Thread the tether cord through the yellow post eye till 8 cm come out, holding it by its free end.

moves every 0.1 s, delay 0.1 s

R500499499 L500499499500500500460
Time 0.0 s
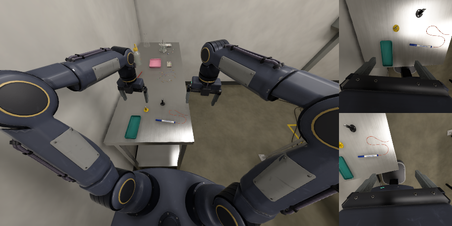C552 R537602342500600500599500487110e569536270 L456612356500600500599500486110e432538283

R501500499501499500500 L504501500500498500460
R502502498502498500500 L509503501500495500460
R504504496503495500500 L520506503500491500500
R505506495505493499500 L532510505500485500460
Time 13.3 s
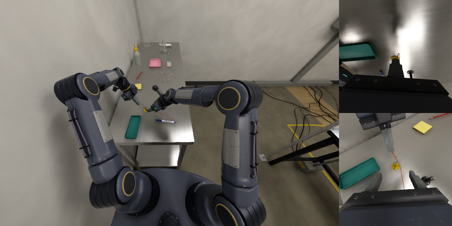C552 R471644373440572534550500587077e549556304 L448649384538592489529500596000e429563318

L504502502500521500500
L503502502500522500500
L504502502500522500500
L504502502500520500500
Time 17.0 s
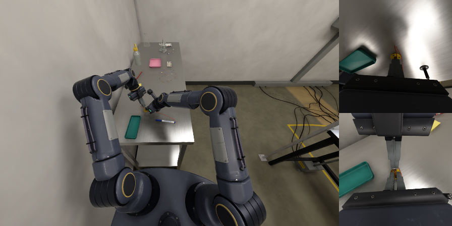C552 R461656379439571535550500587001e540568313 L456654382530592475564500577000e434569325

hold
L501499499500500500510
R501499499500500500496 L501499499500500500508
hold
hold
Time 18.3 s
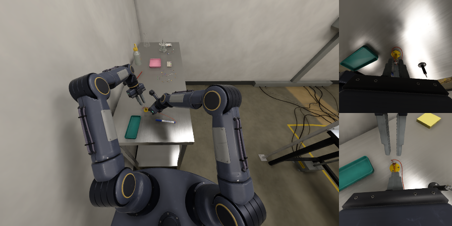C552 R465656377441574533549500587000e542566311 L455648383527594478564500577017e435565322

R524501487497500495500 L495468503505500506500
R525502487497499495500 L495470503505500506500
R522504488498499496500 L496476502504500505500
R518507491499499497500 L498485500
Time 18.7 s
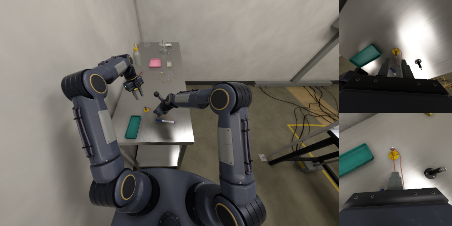C552 R476657372446579529548500588000e546561308 L451633385517598486564500577033e437558317

R512506493 L499493500501500501500
R507504496499500499500
R503502498
R501501499500500500500 L501499498
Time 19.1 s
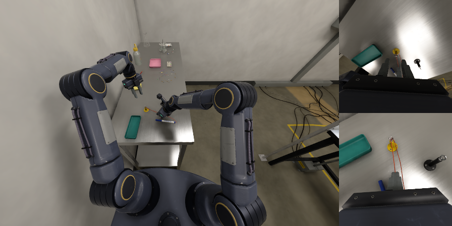C552 R480660370448581528548500588000e549560308 L451631385515598487564500577033e437557316

hold
R501499499
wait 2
R501499499500500500515
hold
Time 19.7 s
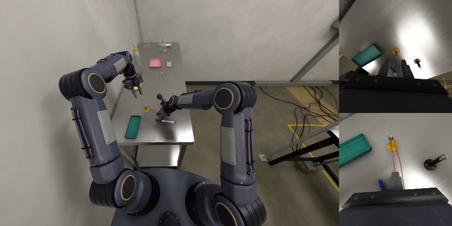C552 R480660370448581528547500588000e549560308 L451631385515598487564500577033e437557316

hold
hold
hold
hold
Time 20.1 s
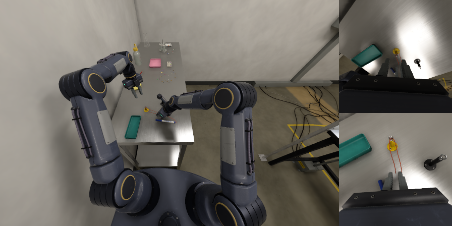C552 R480660370448581528547500588015e549560308 L451631385515598487564500577033e437557316

R501496498
R503489497
R506477496500500500540
R510463494500500500540e504478479
R512455493500500500540
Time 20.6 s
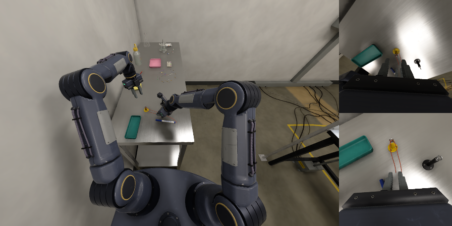C552 R482656369448581528547500588015e550557305 L451631385515598487564500577033e437557316

R512453492500500500540
R510464494500500500540
R506478496500500500540
R503490498500500500540
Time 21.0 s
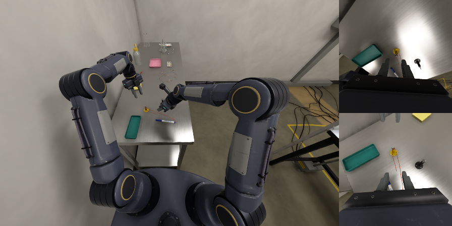C552 R486638367448581528548500588043e553548295 L451631385515598487564500577033e437557316

R501495499500500500533
R501497499
R501498498
hold
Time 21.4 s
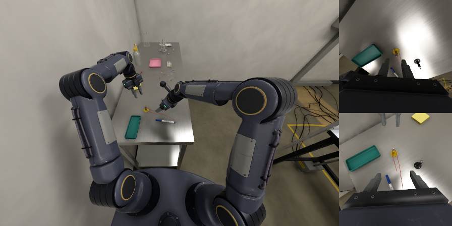C552 R487635366448581528548500588088e553547293 L451631385515598487564500577033e437557316

hold
hold
hold
hold
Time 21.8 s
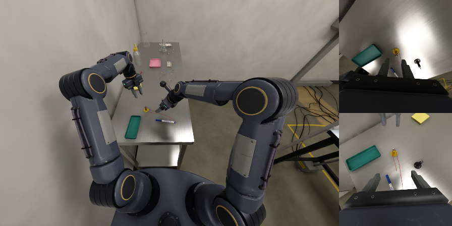C552 R487635366448581528548500588088e553546293 L451631385515598487564500577033e437557316

hold
hold
hold
hold
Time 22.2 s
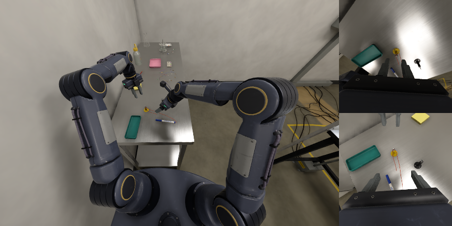C552 R487635366448581528548500588088e553546293 L451631385515598487564500577033e437557316

done
